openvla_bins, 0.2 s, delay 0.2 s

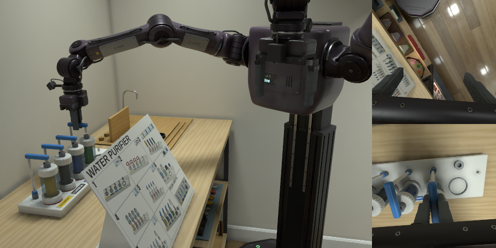R -389 6 1244, 2 95 32, 23 -31 92, 13. L 211 -62 754, 2 95 32, 68 22 -70, 110. Base. Camera 1363, -2 -95 -32

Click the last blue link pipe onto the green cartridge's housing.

128 131 130 128 128 128 0 128 128 128 128 128 128 255 128 128 128
